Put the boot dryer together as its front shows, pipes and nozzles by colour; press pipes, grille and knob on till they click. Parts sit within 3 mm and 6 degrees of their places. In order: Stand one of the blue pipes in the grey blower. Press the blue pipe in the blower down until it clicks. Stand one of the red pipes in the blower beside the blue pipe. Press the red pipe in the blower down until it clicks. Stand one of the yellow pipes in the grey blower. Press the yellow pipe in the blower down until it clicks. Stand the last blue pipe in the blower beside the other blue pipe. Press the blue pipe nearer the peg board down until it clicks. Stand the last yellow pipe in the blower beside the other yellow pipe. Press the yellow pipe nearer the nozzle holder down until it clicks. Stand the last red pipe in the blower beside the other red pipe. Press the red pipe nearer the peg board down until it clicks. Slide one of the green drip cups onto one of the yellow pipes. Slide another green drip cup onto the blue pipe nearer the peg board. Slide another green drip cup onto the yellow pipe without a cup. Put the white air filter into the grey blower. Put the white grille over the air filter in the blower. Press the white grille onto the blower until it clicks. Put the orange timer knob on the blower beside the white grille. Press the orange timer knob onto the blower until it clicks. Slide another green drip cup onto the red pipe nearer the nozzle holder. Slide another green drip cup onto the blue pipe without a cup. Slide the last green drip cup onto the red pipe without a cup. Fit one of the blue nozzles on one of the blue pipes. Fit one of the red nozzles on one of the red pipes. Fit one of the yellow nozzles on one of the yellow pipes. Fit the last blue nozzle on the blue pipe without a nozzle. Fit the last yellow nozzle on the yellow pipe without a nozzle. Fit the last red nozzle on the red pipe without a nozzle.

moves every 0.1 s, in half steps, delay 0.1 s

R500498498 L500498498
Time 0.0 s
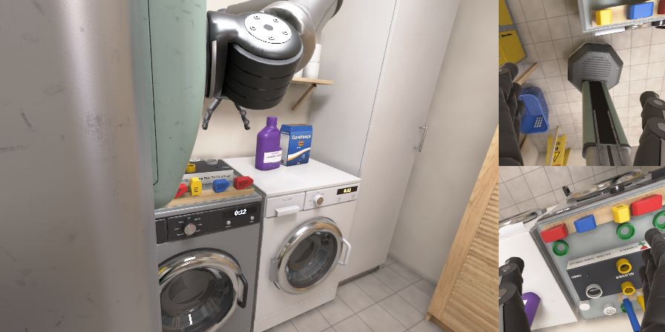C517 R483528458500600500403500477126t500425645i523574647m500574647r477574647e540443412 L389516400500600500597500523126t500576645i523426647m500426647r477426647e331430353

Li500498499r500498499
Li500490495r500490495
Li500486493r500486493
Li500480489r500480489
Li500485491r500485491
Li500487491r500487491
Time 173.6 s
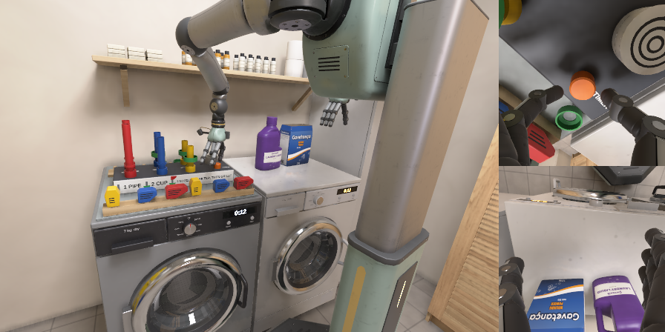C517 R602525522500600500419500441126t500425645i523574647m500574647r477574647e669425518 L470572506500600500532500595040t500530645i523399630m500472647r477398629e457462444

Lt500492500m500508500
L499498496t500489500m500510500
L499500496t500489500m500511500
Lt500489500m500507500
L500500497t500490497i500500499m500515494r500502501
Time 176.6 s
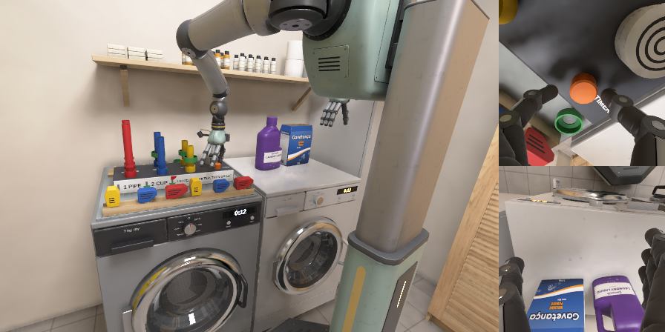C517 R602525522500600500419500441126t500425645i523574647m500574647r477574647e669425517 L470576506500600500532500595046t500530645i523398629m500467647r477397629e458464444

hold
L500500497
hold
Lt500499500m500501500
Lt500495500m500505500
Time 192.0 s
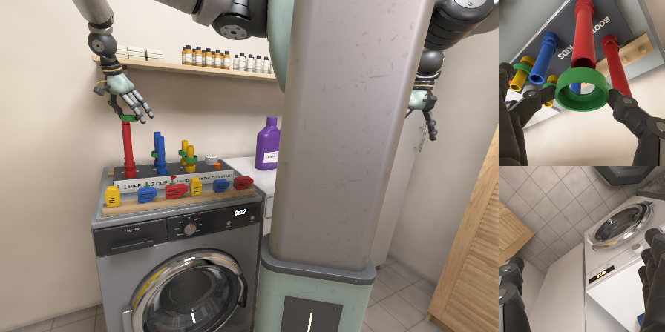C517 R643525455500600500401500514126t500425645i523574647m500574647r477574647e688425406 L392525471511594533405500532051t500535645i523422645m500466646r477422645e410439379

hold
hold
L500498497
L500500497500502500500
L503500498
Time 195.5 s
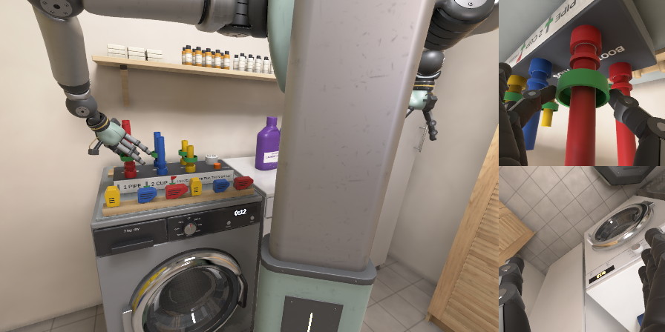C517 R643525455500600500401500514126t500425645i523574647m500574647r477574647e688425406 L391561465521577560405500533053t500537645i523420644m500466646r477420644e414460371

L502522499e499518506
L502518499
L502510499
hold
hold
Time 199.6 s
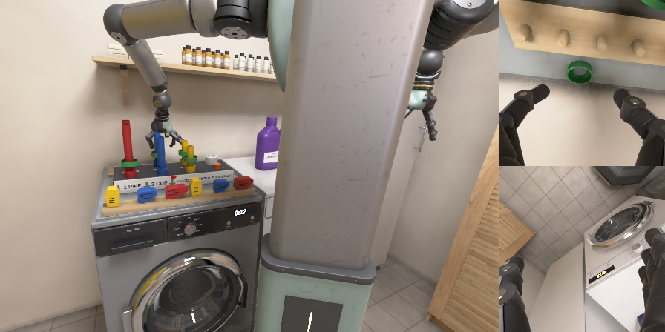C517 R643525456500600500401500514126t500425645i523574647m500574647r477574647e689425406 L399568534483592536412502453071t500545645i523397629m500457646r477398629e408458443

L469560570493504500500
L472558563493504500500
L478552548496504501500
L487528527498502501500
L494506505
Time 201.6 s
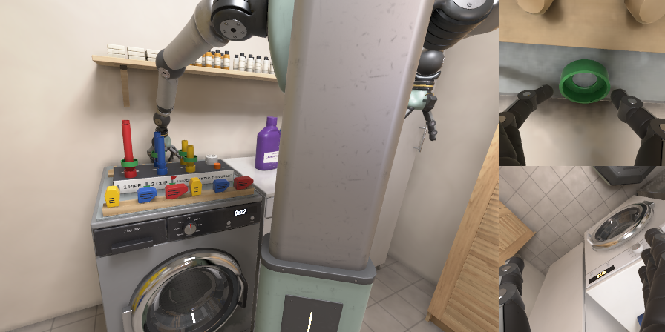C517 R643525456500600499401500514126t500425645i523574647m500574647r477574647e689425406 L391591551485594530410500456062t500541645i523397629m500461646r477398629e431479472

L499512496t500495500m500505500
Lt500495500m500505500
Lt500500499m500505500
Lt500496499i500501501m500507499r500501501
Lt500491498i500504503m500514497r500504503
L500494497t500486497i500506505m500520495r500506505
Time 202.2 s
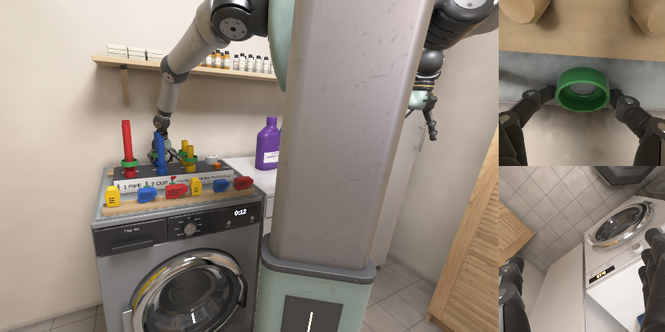C517 R643525455500600500401500514126t500425645i523574647m500574647r477574647e689425406 L391593551485594531410500456054t500538645i523398629m500466646r477398629e435483473

L500488497i500506505r500506505
L500476497t500486498i500506505m500520496r500506505
L504468492i500506505r500506505
L514454482504502499500i500507505r500507505
L527440470508506497500
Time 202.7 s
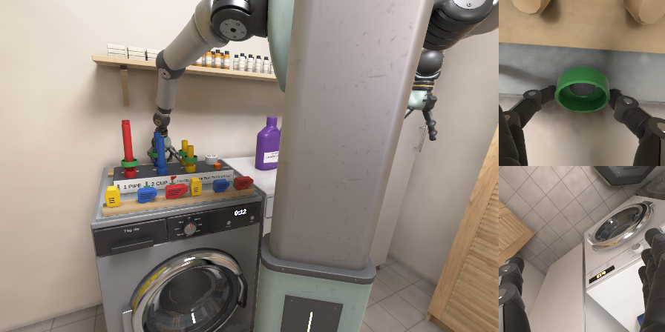C517 R643525456500600499401500514126t500425645i523574647m500574647r477574647e689425406 L391589551485594531410500456051t500536644i523406636m500467646r477406636e430479472

L538428457510508497500
L549422449512510496500i500503502m500521495r500503502
L557420446514510495500i500503502r500503502
L557424446515510497500
L555426447515512497500
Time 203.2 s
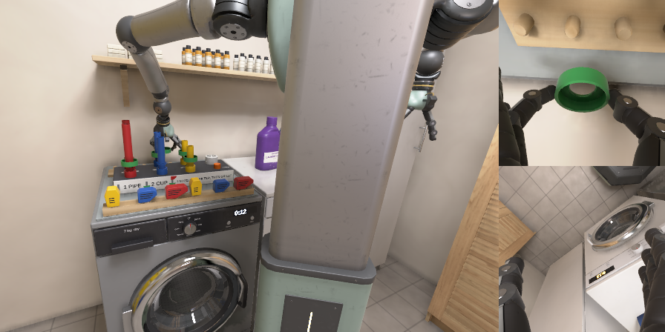C517 R643525455500600499401500514126t500425645i523574647m500574647r477574647e689425406 L401570540489590541407506463051t500536645i523412641m500467646r477412641e410461448

L554426445513514498500
L553426444513514498500
L553428441512512499500
L549428439512512499500e489480408
L548426437511514502500e495486406
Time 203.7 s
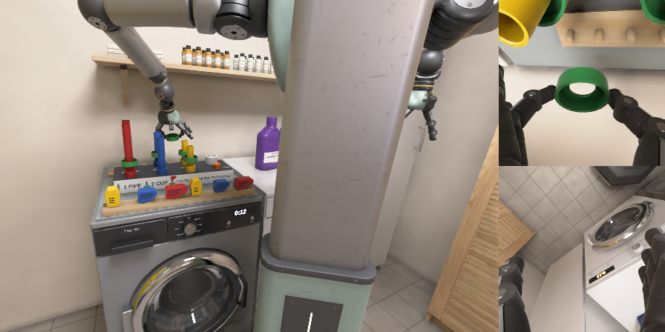C517 R643525455500600499401500514126t500425645i523574647m500574647r477574647e689425406 L417548524495584554404510476051t500536645i523414642m500467646r477414642e402451417

L544428435508516504500e502486412
L538430430505520506500e507482412
L527434425500524510500e513480413
L513442420493526515500e516480421
L491464420485530516500
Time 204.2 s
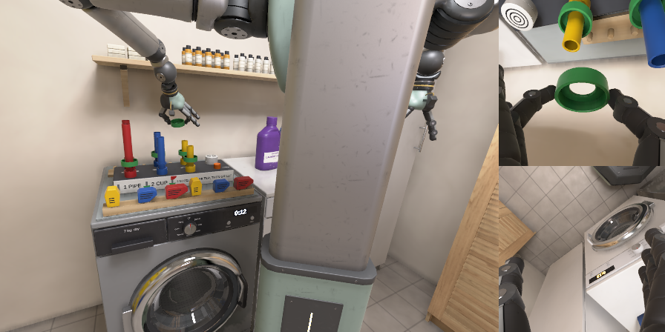C517 R643525455500600499401500514126t500425645i523574647m500574647r477574647e688425406 L426531507500581559401506492051t500536645i523414642m500467646r477414642e404448397

L470488425475534516500
L457516435471536511500
L452536448472534506500
L459548461477528499500
L470548473484522495500
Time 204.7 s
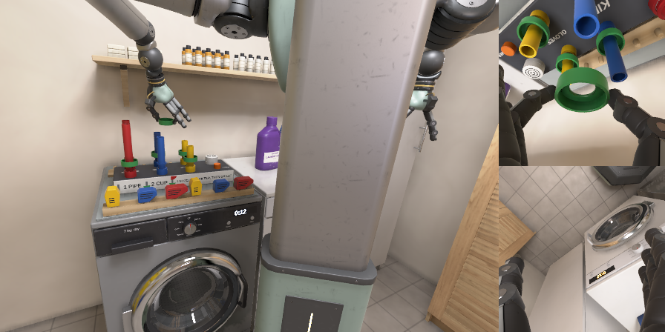C517 R643525455500600499401500514126t500425645i523574647m500574647r477574647e688425406 L418530489505591541403495522051t500536645i523414642m500467646r477414642e406442389

L484530485491512494500
L495508494
L501498494498500501500
hold
hold
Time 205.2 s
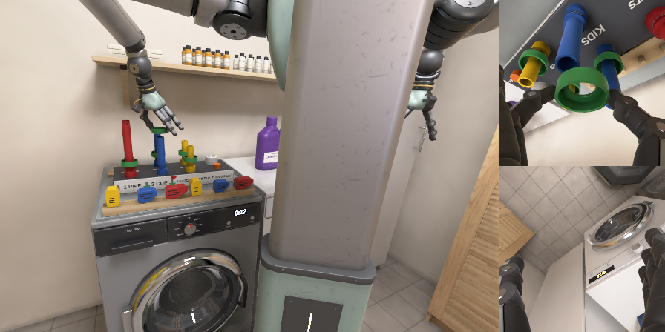C517 R643525455500600499401500514126t500425645i523574647m500574647r477574647e689425406 L414537485511594532406500533051t500536645i523414642m500467646r477414642e406441392

L506500488e502506486
L512502476
L513502473
L511500474
L509500481
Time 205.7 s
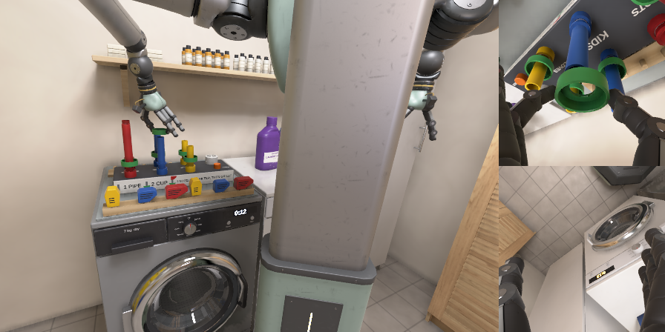C517 R643525455500600499401500514126t500425645i523574647m500574647r477574647e688425406 L416538481511594532405500533051t500536645i523414642m500467646r477414642e407441389

L504502489
L502506493
L502510496
L500514497
L500516497
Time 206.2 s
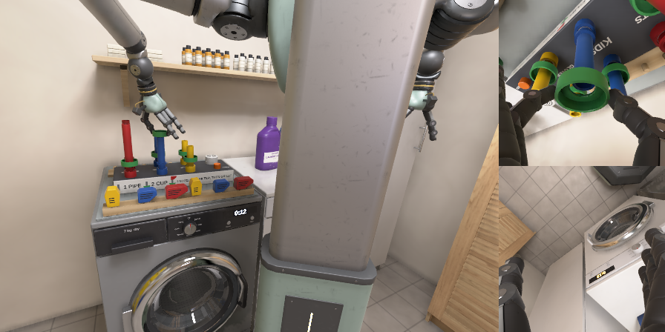C517 R643525456500600499401500514126t500425645i523574647m500574647r477574647e688425406 L417539479511594532405500533051t500536645i523414642m500467646r477414642e407441387

L500510497
L500502497
hold
hold
hold
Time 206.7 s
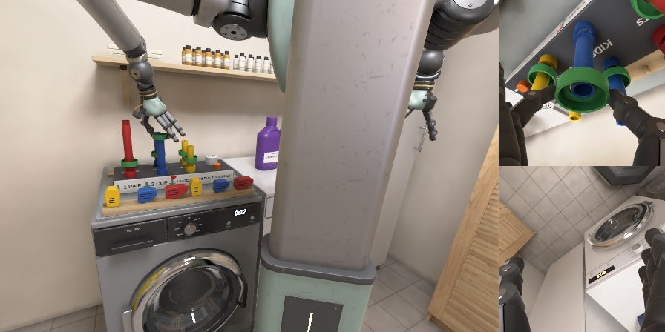C517 R643525455500600499401500514126t500425645i523574647m500574647r477574647e688425406 L417542479511594532405500533051t500536645i523414642m500467646r477414642e407441388

hold
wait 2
L501510494502500499500t500489498m500517496
L501524494t500491499m500515497
L499532496504500499500t500492499m500513497
L502536496506500498500m500512498
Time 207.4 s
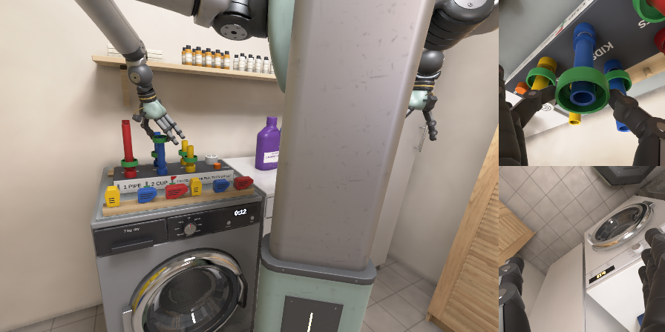C517 R643525455500600499401500514126t500425645i523574647m500574647r477574647e688425406 L417545479511594533405500533052t500536645i523414642m500467646r477414642e407442389

L501540494508500497500t500493499m500511498
L499546496509500498500m500510498e497516500
L501552494510500497500e497520502
L501554494510500497500t500494499i500499499r500499499e496520505
L500544497508500497500m500509498
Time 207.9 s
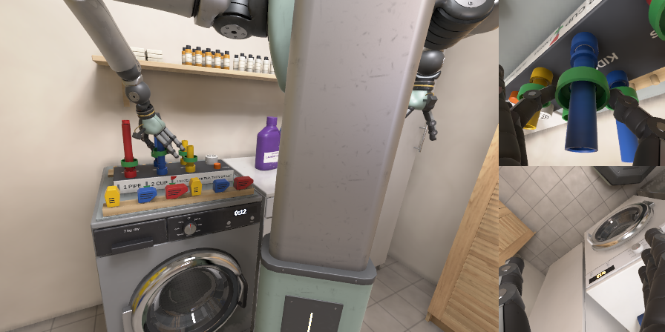C517 R643525455500600500401500514126t500425645i523574647m500574647r477574647e689425406 L417558478514590540405500533052t500536645i523414642m500467646r477414642e406445390

L500530497506500498500
L502522496i500501501r500501501
L501518494503500500500i500502501r500502501
L500510497i500501500r500501500
L500504497i500498499r500498499
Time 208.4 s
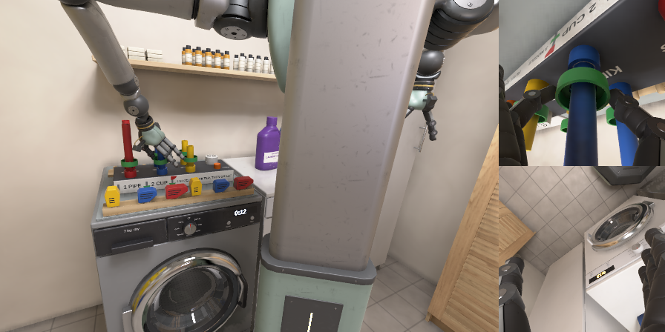C517 R643525455500600499401500514126t500425645i523574647m500574647r477574647e688425406 L417566479515588544406500533052t500537645i523415642m500467646r477415642e405448392

Li500501500r500501500
hold
Lt500495499i500499499m500506499r500499499
L499498496499498498500t500498500i500497499m500502500r500497499
Lt500501500i500498499m500499500r500498499
Li500499500r500499500
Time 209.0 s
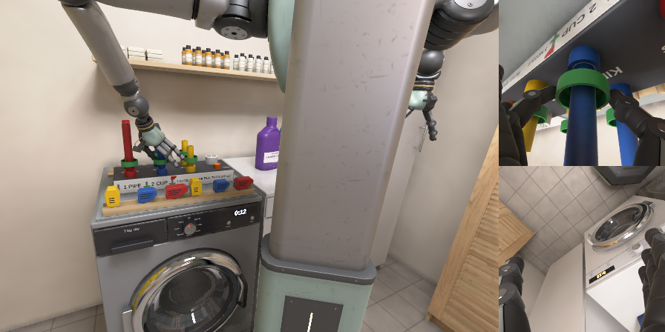C517 R643525455500600499401500514126t500425645i523574647m500574647r477574647e688425406 L417566479515589544405500532053t500537645i523413641m500466646r477413641e405449393

L502498496503502500500t500501500
L502498499t500501500m500499500
L502498499500500500500t500503500i500501500m500497500r500501500
Lt500507500i500496497m500493500r500496497
Lt500510500i500493495m500490500r500490493
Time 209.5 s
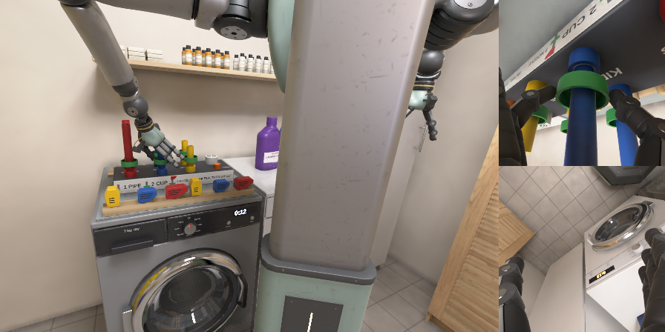C517 R643525455500600500401500514126t500425645i523574647m500574647r477574647e688425406 L417566478515588544405500533057t500539645i523412641m500464646r477412641e405449392

L502496499i500490492m500491500r500490492
L502490496i500491493r500491493
L502476489i500492493r500493494
L505464479498496497500i500494495
L520470450493488490500
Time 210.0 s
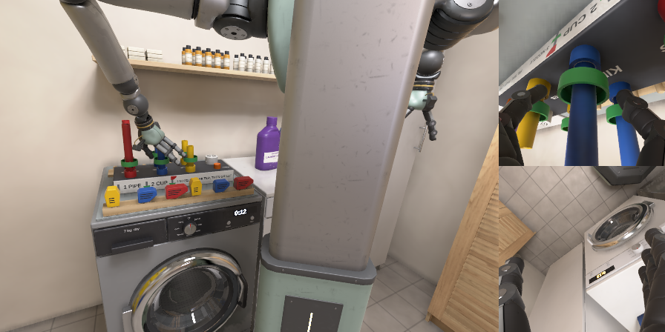C517 R643525456500600499401500514126t500425645i523574647m500574647r477574647e688425406 L417564478515588544405500532077t500548645i523401632m500454646r477400632e406447391

L539484424487482485500e519482449
L563496426479476481500r500499499e513492468
L584502448473474480500e500496503
L595504484468476484500e482506543
L601504515466478488500e472524583
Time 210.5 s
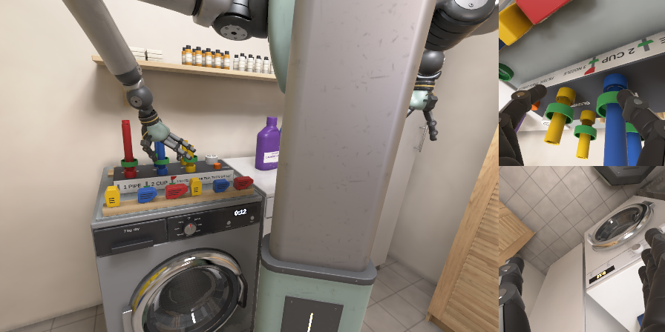C517 R643525455500600500401500514126t500425645i523574647m500574647r477574647e688425406 L433561461521593531402519511077t500549645i523398629m500454646r477398629e407444386

L597504537468482491500
L595502544471484494500
L596500549470484497500
L595498551470486497500
L591498552473488497500
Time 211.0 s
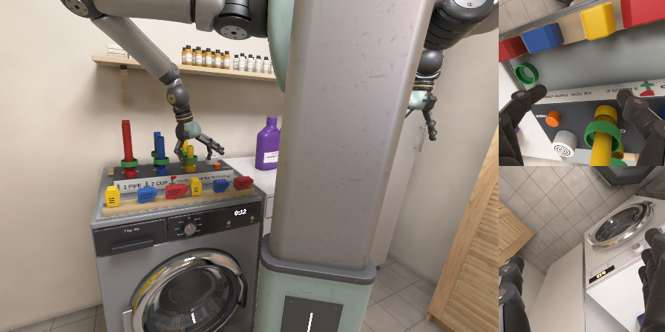C517 R643525456500600499401500514126t500425645i523574647m500574647r477574647e688425406 L457562471524597510404525490077t500549645i523398629m500454646r477397629e402451413

L590500555474488499500
L590500555477488502500
L591500552478490501500
L592500551481492501500e567514627
L592502551482494503500e575510619
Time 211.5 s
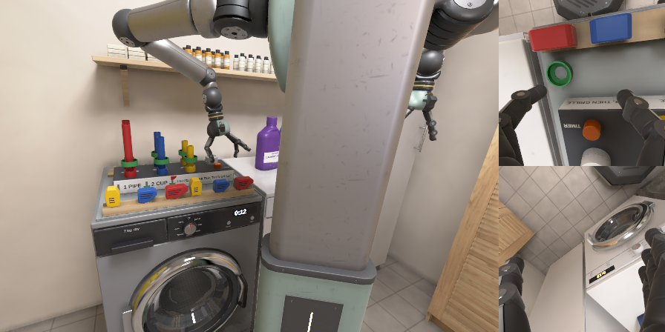C517 R643525456500600499401500514126t500425645i523574647m500574647r477574647e689425406 L481562485524596489406521474077t500549645i523398629m500454646r477397629e412460452

L594502547485498503500
L596504539487500502500
L589504529494502502500
L575504517498504501500
L545502507
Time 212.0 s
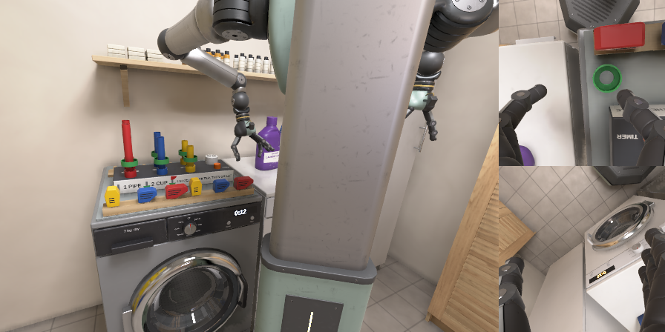C517 R643525456500600499401500514126t500425645i523574647m500574647r477574647e689426405 L509563498521595477406514470077t500549645i523398629m500454646r477397629e436464482

L514500499
hold
L496498498
hold
hold
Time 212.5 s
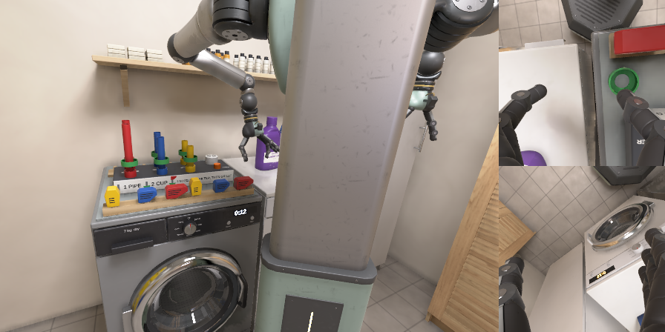C517 R643525455500600500401500514126t500425645i523574647m500574647r477574647e689426405 L513563498521595477405514471077t500549645i523398629m500454646r477397629e438465483

L498500501
hold
hold
hold
B499503505
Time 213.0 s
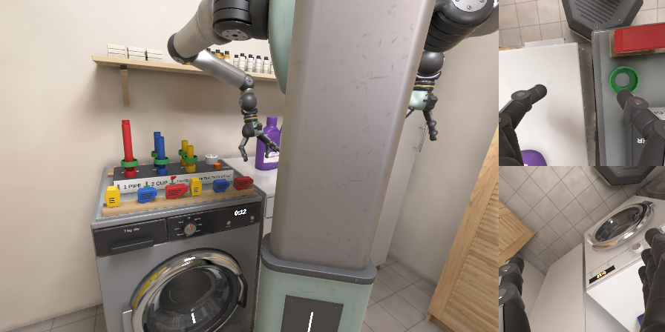C517 R643525455500600499401500514126t500425645i523574647m500574647r477574647e689426405 L513563498521595477405514471077t500549645i523398629m500454646r477397629e438465483

B495511518
B489521536
L488500496 B484529551
B482534558
B482533556
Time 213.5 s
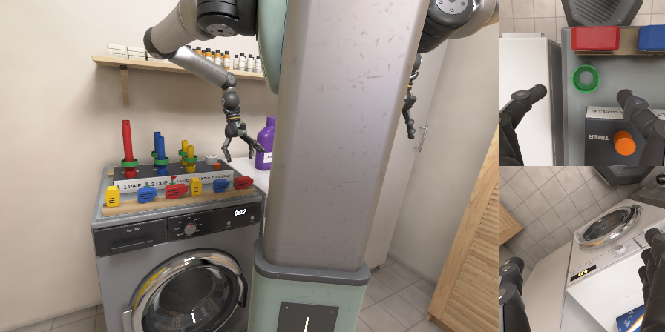C517 R620525464500600500400500500126t500425645i523574647m500574647r477574647e672425421 L485564488524595480410514458077t500549645i523398629m500454646r477397629e413465461

B485528547
B491518531
B497506512
hold
hold
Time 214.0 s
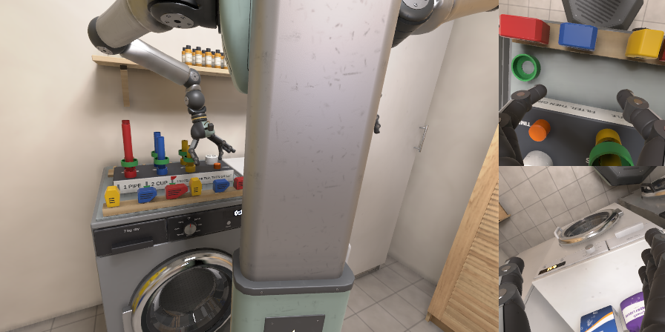C517 R603525467501600500400501490126t500425645i523574647m500574647r477574647e660426430 L466564478527595483415515450077t500549645i523398629m500454646r477397629e398465445

hold
hold
hold
hold
hold
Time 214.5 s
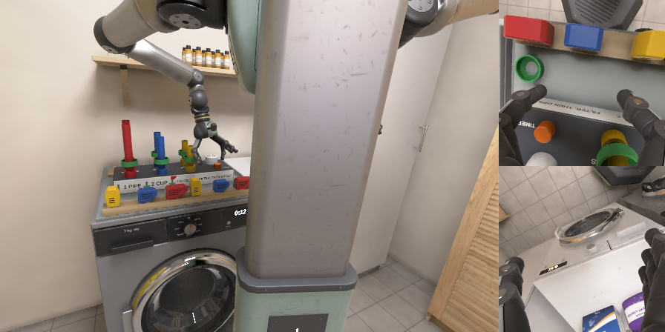C517 R604525467500600500400500490126t500425645i523574647m500574647r477574647e660426430 L467564478526595483415514450077t500549645i523398629m500454646r477397629e398465445

hold
hold
L527508513494496500500
L550520527487492499500
L567538535482490499500
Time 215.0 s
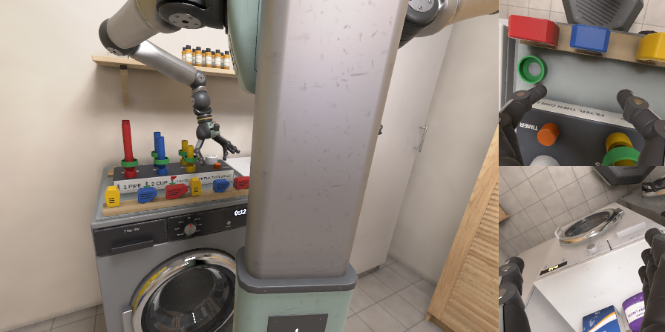C517 R604525467500600500400500491126t500425645i523574647m500574647r477574647e660426430 L473566481527594479416512447077t500549645i523398629m500454646r477397629e404467451

L575550538482488499500
L582554541480488500500
L582554539480488498500
L570554532482488499500
L551552522487490499500
